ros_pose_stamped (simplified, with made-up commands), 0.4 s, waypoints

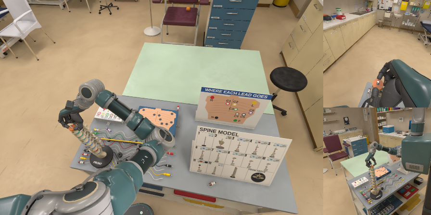R 422 13 363, -45 23 -86, 43 90 2, 12, tips 18 28 107, 18 64 108, 6 45 64, -10 42 58, -21 41 52. Base. Camera 20 -324 969, 57 -8 -82, -20 -98 -5
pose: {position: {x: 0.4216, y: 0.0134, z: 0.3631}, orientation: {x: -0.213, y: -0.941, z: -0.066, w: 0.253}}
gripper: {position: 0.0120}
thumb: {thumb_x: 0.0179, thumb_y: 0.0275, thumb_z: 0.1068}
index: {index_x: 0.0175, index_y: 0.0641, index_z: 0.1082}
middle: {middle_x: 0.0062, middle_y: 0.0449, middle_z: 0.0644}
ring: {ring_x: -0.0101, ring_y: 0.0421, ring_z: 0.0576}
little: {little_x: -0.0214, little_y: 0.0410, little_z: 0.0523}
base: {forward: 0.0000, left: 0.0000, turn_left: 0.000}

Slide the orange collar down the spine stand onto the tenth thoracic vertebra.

pose: {position: {x: 0.4226, y: 0.0132, z: 0.3653}, orientation: {x: -0.213, y: -0.941, z: -0.066, w: 0.253}}
gripper: {position: 0.0083}
thumb: {thumb_x: 0.0170, thumb_y: 0.0285, thumb_z: 0.1057}
index: {index_x: 0.0185, index_y: 0.0592, index_z: 0.1062}
middle: {middle_x: 0.0062, middle_y: 0.0449, middle_z: 0.0650}
ring: {ring_x: -0.0101, ring_y: 0.0428, ring_z: 0.0578}
little: {little_x: -0.0217, little_y: 0.0407, little_z: 0.0526}
